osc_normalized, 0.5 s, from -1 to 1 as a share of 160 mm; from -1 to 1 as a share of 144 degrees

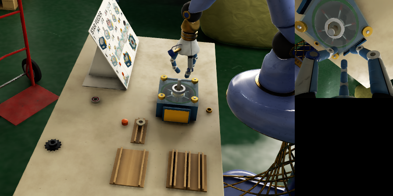R 407 5 135, -1 1 -100, 51 -86 -1, 35, tips 0 -26 147, 22 12 146, -22 13 146. Base. Camera 187 1270 980, 22 -76 -61, -95 -31 4

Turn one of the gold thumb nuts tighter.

[0.132, 0.030, -0.019, 0.001, -0.003, 0.399, 0.50, 0.000, 0.000, 0.000, 0.000, 0.000, 0.000, 0.000, 0.000, 0.000, 0.000, 0.000, 0.000]
